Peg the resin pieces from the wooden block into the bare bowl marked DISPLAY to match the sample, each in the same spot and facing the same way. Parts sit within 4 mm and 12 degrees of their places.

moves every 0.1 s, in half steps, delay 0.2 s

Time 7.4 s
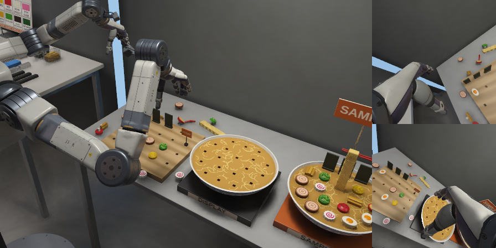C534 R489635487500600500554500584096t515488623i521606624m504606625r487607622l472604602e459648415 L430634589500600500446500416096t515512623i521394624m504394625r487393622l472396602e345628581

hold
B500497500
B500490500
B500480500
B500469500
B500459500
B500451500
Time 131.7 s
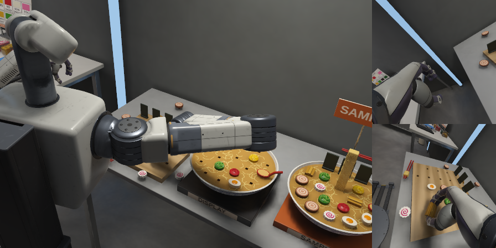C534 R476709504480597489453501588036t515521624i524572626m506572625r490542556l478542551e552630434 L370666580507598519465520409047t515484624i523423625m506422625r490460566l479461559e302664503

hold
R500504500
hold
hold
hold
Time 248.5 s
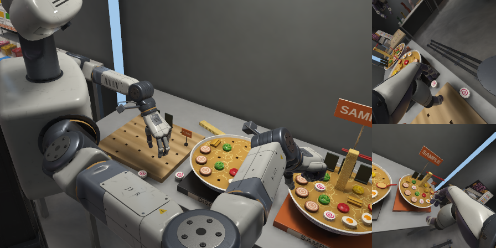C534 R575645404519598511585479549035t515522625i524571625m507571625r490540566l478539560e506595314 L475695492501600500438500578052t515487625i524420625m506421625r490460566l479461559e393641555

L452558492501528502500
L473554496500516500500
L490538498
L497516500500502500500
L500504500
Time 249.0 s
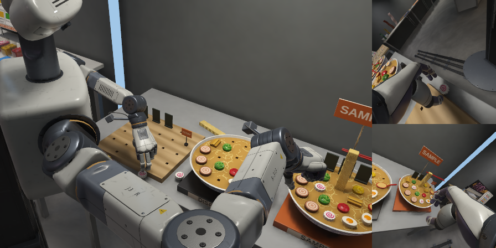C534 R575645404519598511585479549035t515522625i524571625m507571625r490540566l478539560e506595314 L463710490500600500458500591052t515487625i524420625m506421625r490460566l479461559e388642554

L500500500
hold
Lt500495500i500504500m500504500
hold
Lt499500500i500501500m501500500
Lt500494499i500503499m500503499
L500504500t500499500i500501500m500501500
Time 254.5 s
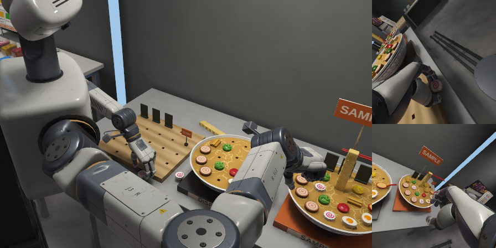C534 R575645404519598511585479549035t515522625i524571625m507571625r490540566l478539560e506595314 L463721491500600500423500564040t515481624i524426626m506425625r490460566l478461560e381647550

Lt500497500i500504500m500505500
Lt500499500i500501500m500505500
Lt500501500m500505500
L500500500t501492498i499504499m500503499r500500499l501500499
Lt502482496i499508498m500505497r500500497l501500497
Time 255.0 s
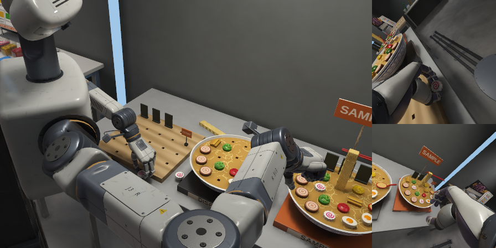C534 R575645404519598511585479549035t515522625i524571625m507571625r490540566l478539560e506595314 L463721491500600500423500564029t515477624i524432625m506433625r490460566l478461560e381647550

Lt501485497i499506499m500503498
Lt501485497i499507499m500505498r500500497
Lt501485496i499508498m500507498r500500497l501500497
Lt501484496i499510497m500509497r500500497
Li499511497r500500497
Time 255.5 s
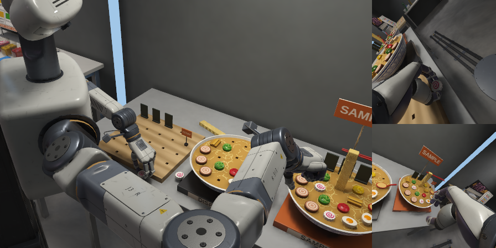C534 R575645404519598511585479549035t515522625i524571625m507571625r490540566l478539560e506595314 L463721491500600500423499564027t515474624i524432626m506433625r490460563l479461557e381647550

Lt501483495r500500497l500500498
Lt501482495l500500498
Lr500499498
Lt502481495m499509497l500499498
Lr499499499
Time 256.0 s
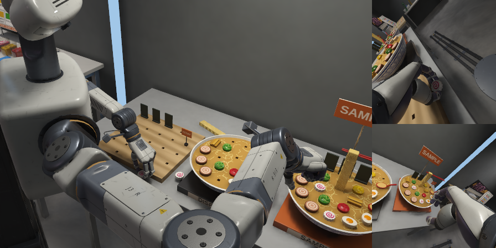C534 R575645404519598511585479549035t515522625i524571625m507571625r490540566l478539560e506595314 L463721491500600500423500564026t515474624i524433625m507434625r491460559l479461553e381647550

L500496500
L500480500i498511497r499499499l500499499
L504462499500502500500t502480494
L522442492m500509496r500499499
L539428484500504500500t502479494m500510496r500499499l500499500
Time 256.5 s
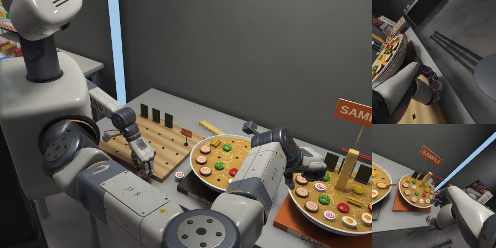C534 R575645404519598511585479549035t515522625i524571625m507571625r490540566l478539560e506595314 L463720491500600500423499564026t515474624i524433625m506434625r490459557l479459551e381646551

L554416477500506500500i498512497
L559412475500506500500t502478494r500498499
L565414473500506500500
L570418472500506500500
L577430468498508501500
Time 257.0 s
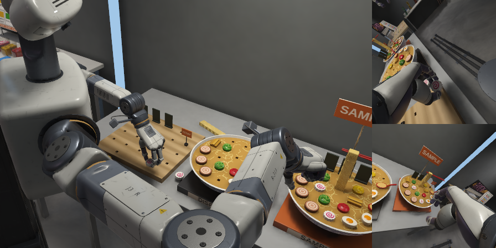C534 R575645404519598511585479549035t515522625i524571625m507571625r490540566l478539560e506595314 L472703487500600500426500567026t515474624i524433625m506434625r490458556l478458551e391647552

L585444465500508500500
L595468461500510500500
L601488459500510500500
L601500459500510500500
L602502458500508500500
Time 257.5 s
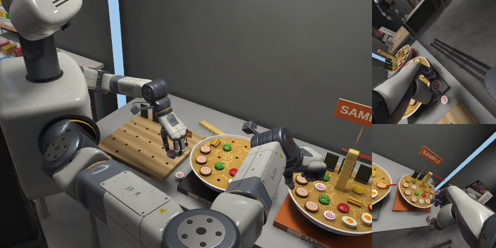C534 R575645404519598510585479549035t515522625i524571625m507571625r490540566l478539560e506595314 L494684478500600500431500572026t515474624i524433626m506434625r490457556l478458551e418654547

L601504456502508499500
L600508458500508497500
L595512461500506497500
L585518465499504498500
L555528479
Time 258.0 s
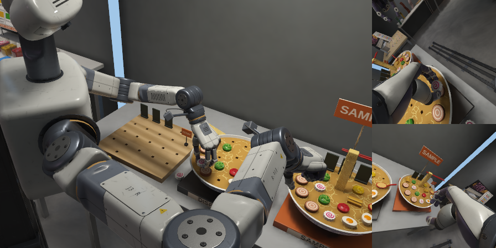C534 R575645404519598510585479549035t515522625i524571625m507571625r490540566l478539560e506595314 L521685466499600500437499578026t515474624i524433626m506434625r490457556l478458551e444656533

L522536492
L503528500500500497500
hold
hold
hold
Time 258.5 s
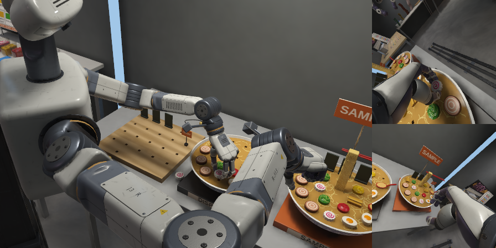C534 R575645404518598511585479549035t515522625i524571625m507571625r490540566l478539560e506595314 L533692461499600500439500579026t515474624i524433626m506434625r490457556l478458551e453657525

hold
L503502500501502502500
L503506500500502503500
L503508497500502503500
L502508499
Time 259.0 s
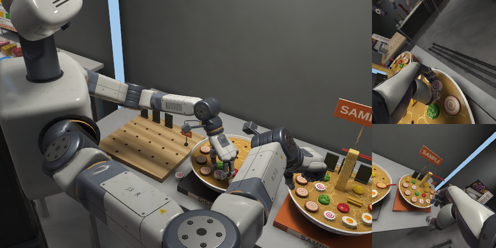C534 R575645404518598511585479549035t515522625i524571625m507571625r490540566l478539560e506595314 L533692461500600500440499580026t515474624i524433626m506434625r490457556l478458551e453657525

L500506500
L500506500
L500506500
L500506500
L500510500
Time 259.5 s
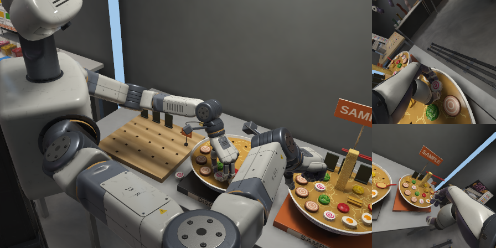C534 R575645404519598511585479549035t515522625i524571625m507571625r490540566l478539560e506595314 L534694461498600500440499580026t515474624i524433626m506434625r490457556l478458551e453657524

L500512500
L500508500
L500508500
L500510500
L501514502
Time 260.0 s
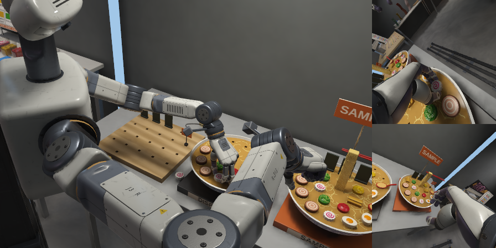C534 R575645404518598511585479549035t515522625i524571625m507571625r490540566l478539560e506595314 L534695461498600500440499580026t515474624i524433626m506434625r490457556l478458551e453658523

L501514502t502477493i498512496m500509497
L503502500500500500500
L503502500501500502500
L503502500
hold
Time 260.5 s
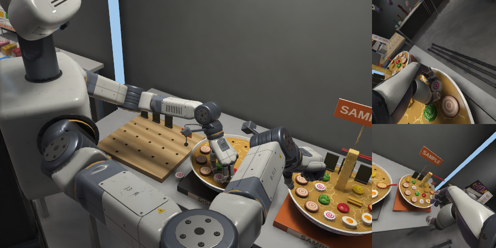C534 R575644404519598511585479549035t515522625i524571625m507571625r490540566l478539560e506595314 L533696461500600499440500580026t515475624i523433625m506435625r490457556l478458551e452658524

hold
hold
hold
L501504502501500502500
L500506500501502502500
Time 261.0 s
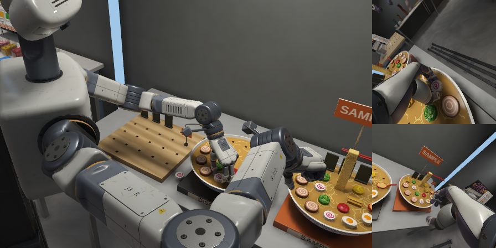C534 R575645404519598511585479549035t515522625i524571625m507571625r490540566l478539560e506595314 L534696461499600500440500580026t515475624i523434625m506435625r490457556l478458551e452658523

L500508500
L500510500
L500514500
L503516500503502503500
hold
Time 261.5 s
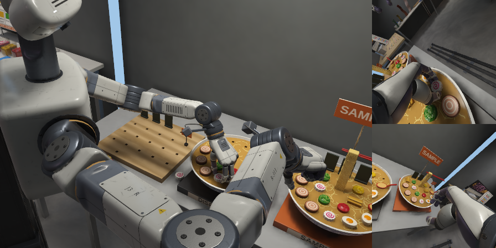C534 R575644404519598511585479549035t515522625i524571625m507571625r490540566l478539560e506595314 L534696461500600500441500581026t515475624i523434625m506435625r490457556l478458551e452658523

hold
L504502499500500500500
hold
Lt500476493m500508498
hold
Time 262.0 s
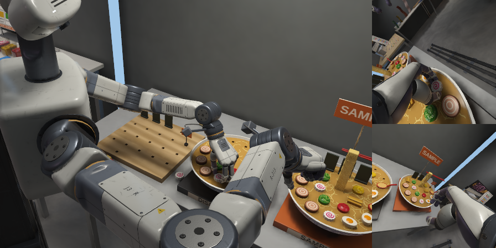C534 R574644404519598511585479549035t515522625i524571625m507571625r490540566l478539560e506595314 L534696461500600500442500581026t515475624i523434625m506435625r490457556l478458551e452658523

hold
L502500499500500500500
hold
hold
hold
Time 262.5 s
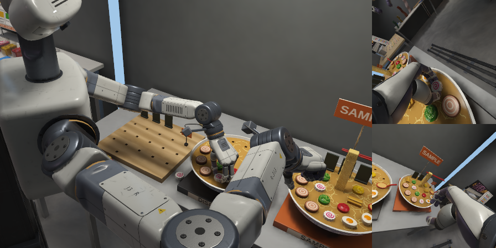C534 R575644404519598511585479549035t515522625i524571625m507571625r490540566l478539560e506595314 L534696461500600500442501581026t514475624i523434625m506435626r490457556l478458551e452658523

Lt501484496i499507498m500506497
Lt500496499i500502499m500501499
Lt500502500i500498500m500498500
Lt500503500i500496500m500496500
Lt500503500i500496500m500496500
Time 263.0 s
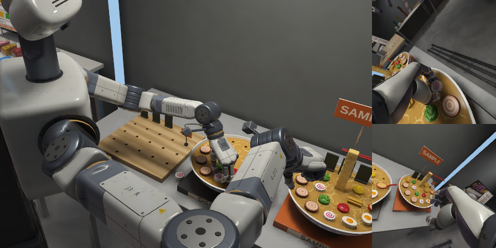C534 R575645404519598511585479549035t515522625i524571625m507571625r490540566l478539560e506595314 L534696461500600499442501581027t514476625i524433625m506434625r490457556l478458551e452658523

hold
Li500499500m500496501
Lm500496501
Li500501500m500496501
Lm500496501
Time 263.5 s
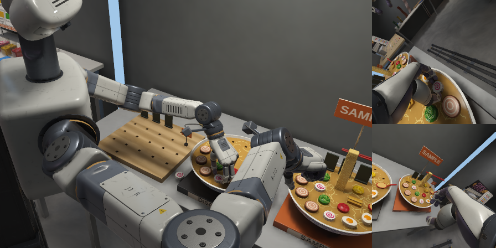C534 R575645404519598511585479549035t515522625i524571625m507571625r490540566l478539560e506595314 L534695461500600499442501581034t514479624i524429625m506431625r490457556l478458551e452658523

L501500502501500502500m500496501
L501490502504500505500
L500476500m499496501
L502458499501498502500m499497500r500501501l500500501
L500444500500494500500t501499500i500499501m500500499r500502504l501502503
L495430504500482500500i500499500m500502499r500501503l501503504
L491430508500472500500i500499500r500502506l500501504
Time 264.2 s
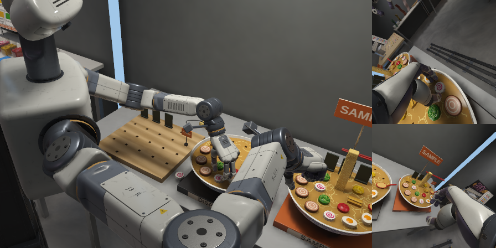C534 R575645404518598511585479549035t515522625i524571625m507571625r490540566l478539560e506595314 L534691461498600501441498581036t514479624i524430625m506427626r490457556l478458551e454656524

L488442510500464500500m500501500r500501504l500501502
L484460513500462500500t500499500r500500504l500500502
L481474515500462500500r500500503
L480482516500462500500l500500502
L478490518500462500500r500500502
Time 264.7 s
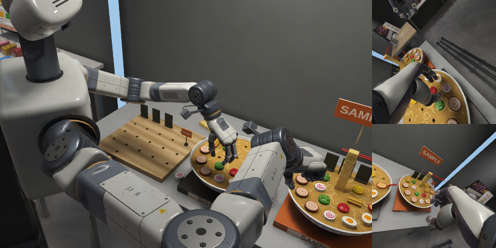C534 R575645404519598511585479549035t515522625i524571625m507571625r490540566l478539560e506595314 L531675463499600501423498564035t515479624i524429625m506428625r490459563l478461556e454652528

L478492518501462502500r500500502l500500502
L478496518501462502500
L478498518500462500500
L478500518500462500500l501500501
L477500519502462499500
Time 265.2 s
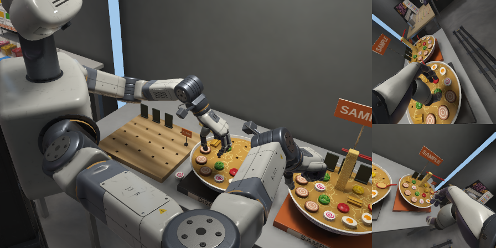C534 R575645404519598511585479549035t515522625i524571625m507571625r490540566l478539560e506595314 L526672467498600500407498537034t515478624i524429625m506428625r490459566l478461558e449653531

L477500519503462500500
L478500518501462502500
L478500518500462500500
L478500518500462500500
L477502519501462502500e500504497
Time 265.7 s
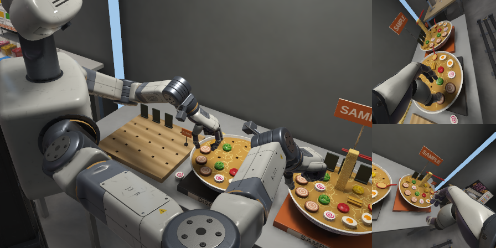C534 R575645404519598511585479549035t515522625i524571625m507571625r490540566l478539560e506595314 L520672473499600500400499499034t515478624i524429625m506428625r490459566l479461559e446656531

L477500519501462502500
L477500519503462500500
L478500518500462500500
L478500518500462500500
L478500518501464502500e506496498
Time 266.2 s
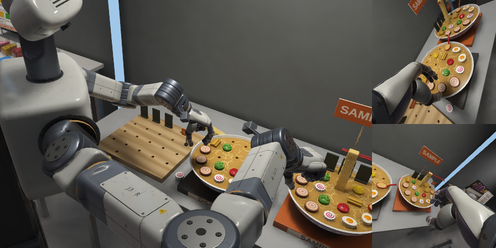C534 R575645404518598511585479549035t515522625i524571625m507571625r490540566l478539560e506595314 L514672478499600500406499465034t515478624i524429625m506428625r490459566l479461559e446659530

L480502516501464502500e517454527
L480504516500462500500e526410551
L480508519500462500500e529396548
L480514519501462502500e526406535
L481520518501460502500e525422521
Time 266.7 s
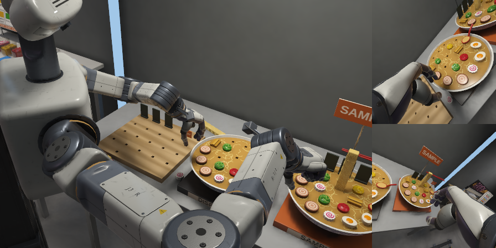C534 R575645404519598511585479549035t515522625i524571625m507571625r490540566l478539560e506595314 L508673482499600500423499436034t515478624i524429625m506428625r490459566l479461559e448651534

L481524515500460500500e522438511
L483530514500462500500e518456503
L484536513498462501500e517472496
L486546511500462500500e515490490
L488556510500462500500e513502487
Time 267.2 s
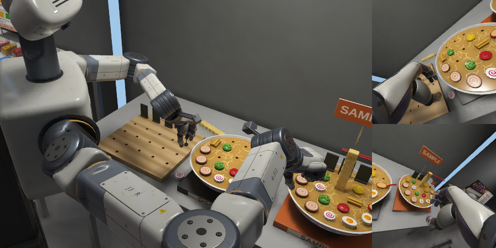C534 R575645404519598511585479549035t515522625i524571625m507571625r490540566l478539560e506595314 L503678487500600500450500413034t515478624i524429625m506428625r490459566l479461559e454632539

L491568508500462500500e515508483
L492580506500462500500e519508479
L494588505500464500500e524504475
L495586504500468500500e519510476
L497572503500478500500
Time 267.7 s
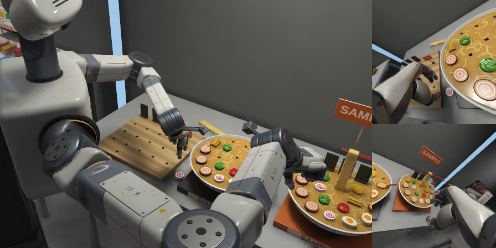C534 R575645404519598511585479549035t515522625i524571625m507571625r490540566l478539560e506595314 L500695489500600500483500401034t515478624i524429625m506428625r490459566l479461559e458632535

L497552500
L498528501500498500500
hold
hold
L499514498t500502500i500497500m500498500
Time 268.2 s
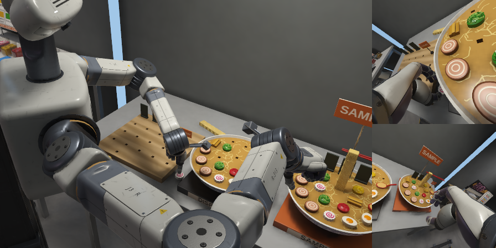C534 R575645404519598511585479549035t515522625i524571625m507571625r490540566l478539560e506595314 L499711490500600500500500400034t515478624i524429625m506428625r490459566l479461559e460637531

L497532497498500501500t500504500i500496500m500496500
L497538497
L499534498
L500530500
L499526498e504508492
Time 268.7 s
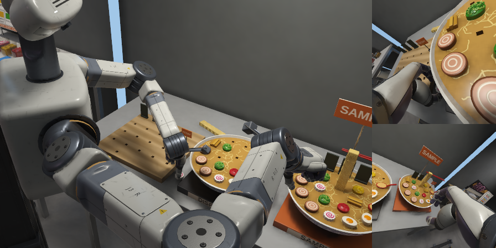C534 R575645404519598511585479549035t515522625i524571625m507571625r490540566l478539560e506595314 L499715489499600500500500400039t515480625i524426625m506426625r490459566l479461559e460640530

L500514500
hold
L500500500
hold
hold
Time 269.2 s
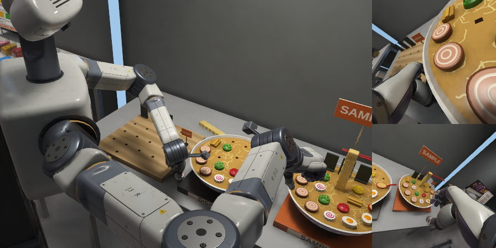C534 R575645404518598511585479549035t515522625i524571625m507571625r490540566l478539560e506595314 L499721489499600500500500400042t515482624i524425625m506424625r490459566l479461559e460642529

Lt500493500i500504500m500505500
hold
Li500504500m500505500
Lt500495500i500504500m500505500
Lt500496500i500504500m500505500
Lt501500500i500502500m500505500
Lt501495499m500502499
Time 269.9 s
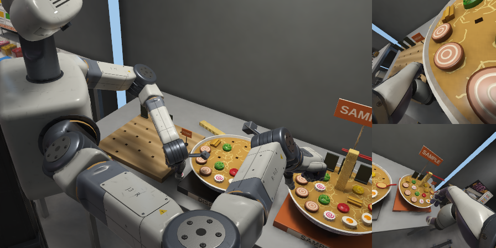C534 R575645404519598511585479549035t515522625i524571625m507571625r490540566l478539560e506595314 L499721489499600499500499400030t515475625i524429625m506430625r490459566l479461559e460642529

Lt501486496i499505499m500505498r500500497l500500498
Lt502477493i499509498m500508497
Lt502476492i499511497m500510496l501500497
Li499512497m500511496r500500497
Lt501478493l501499498
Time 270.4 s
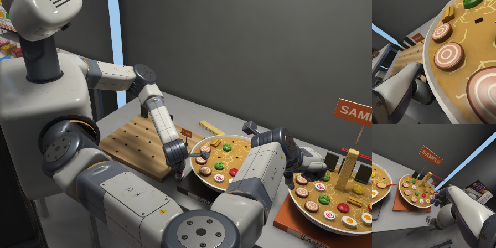C534 R575645404519598511585479549035t515522625i524571625m507571625r490540566l478539560e506595314 L499721489499600499500499400027t515473624i524430625m506432625r490459565l479461558e460642529

Li498512497r500500497l500500498
Lr500500497l500500498
hold
Lt502478493r500500497l500499498
hold
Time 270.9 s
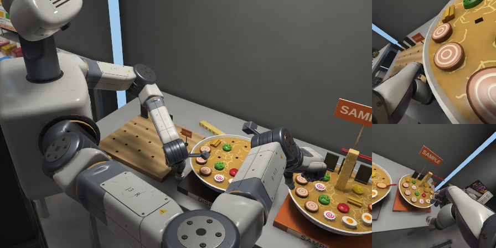C534 R575645404519598511585479549035t515522625i524571625m507571625r490540566l478539560e506595314 L499721489499600499500499400026t515472624i524431625m506432625r490460560l479460554e460642529

hold
L500490500r499499498l500499498
L500472500
L501448502500502500500
L501426502500506500500r500498499
L503410500500510500500e505448519
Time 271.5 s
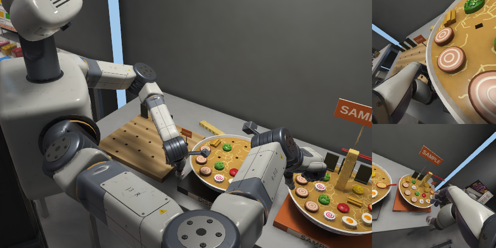C534 R575645404519598511585479549035t515522625i524571625m507571625r490540566l478539560e506595314 L499717489500600499499499400026t515472624i524431625m506432625r490459557l478459551e460641529

L506400501500512500500e508434519
L511394501500514500500e514406517
L518394500501520502500e521382506
L533406502501526502500e520372499
L545426502501532502500e506400501
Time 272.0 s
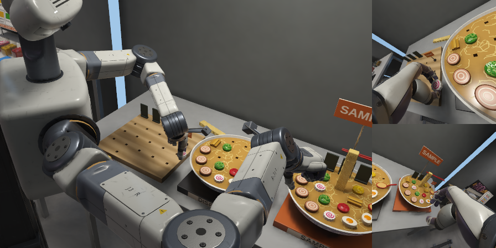C534 R575645404519598511585479549035t515522625i524571625m507571625r490540566l478539560e506595314 L501692490500600499489499401026t515472624i524431625m506432625r490457556l478459551e462625534

L555452504500536500500e497444503
L562478506498536501500e495472504
L565494507498536501500e498484501
L566500505500538500500e500496500
L568506504500538497500e500508500
